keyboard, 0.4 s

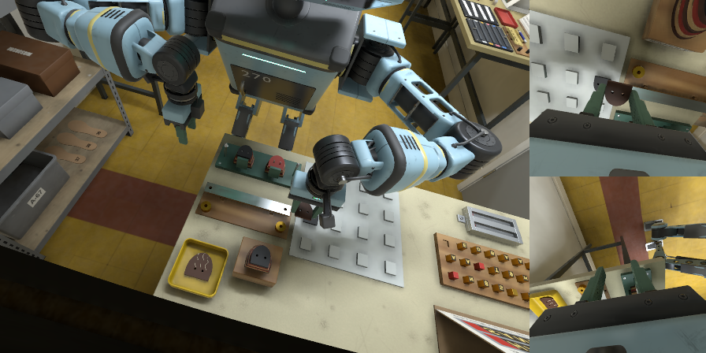R -123 540 462, 0 100 0, 23 0 97, 46. L 185 566 272, 1 100 -1, -97 2 23, 42. Base. Camera 650, 13 84 53, 99 -15 0

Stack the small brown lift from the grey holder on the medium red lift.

L> a30 r2 w86 x8
